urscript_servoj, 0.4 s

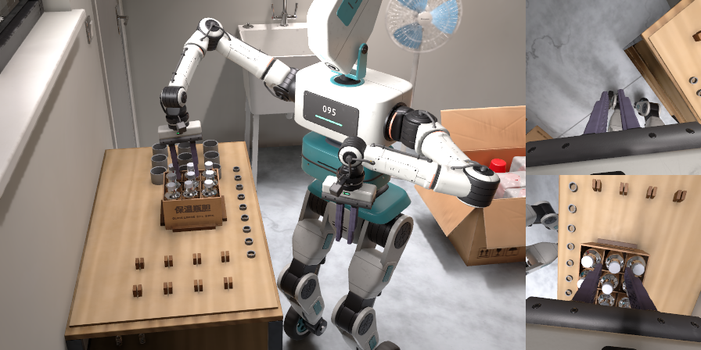R joints -38 129 27 104 123 -67 -24, 430 -330 197, -4 9 -99, 78 -62 -9, 46. L joints 90 60 -79 125 97 -99 86, 363 238 206, 0 0 -100, 36 -93 0, 20. Torso joints 347. Base. Camera 1409 944 1145, -62 -59 -51, -69 72 0
servoj([-0.6592, 2.2430, 0.4677, 1.8097, 2.1453, -1.1751, -0.4161]) # right
rq_move(163) # right
servoj([1.5754, 1.0464, -1.3825, 2.1809, 1.6847, -1.7256, 1.5084]) # left
rq_move(216) # left
set_torso([0.347])
set_base([0.000, 0.000, 0.0000])

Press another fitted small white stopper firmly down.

servoj([-0.7191, 2.2377, 0.4534, 1.8224, 2.1071, -1.1035, -0.4069]) # right
set_base([0.000, 0.000, 0.0002])
